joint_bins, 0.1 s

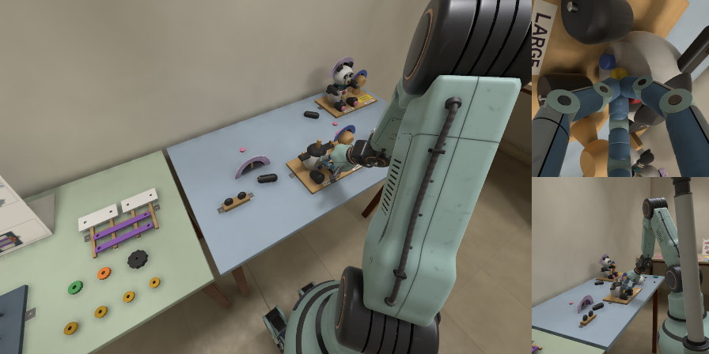R joints 50 24 128 100 33 -140, 378 -300 84, 62 -2 -79, 79 -3 62, 0, tips 0 -7 148, 7 2 147, -8 3 147. Torso joints 273. Base. Head -31 52. Camera 36 172 675, 53 -32 -79, -51 -86 0

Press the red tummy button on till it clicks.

126 129 126 127 127 131 0 128 128 128 128 128 128 128 128 128 128 128 128 128 128 128
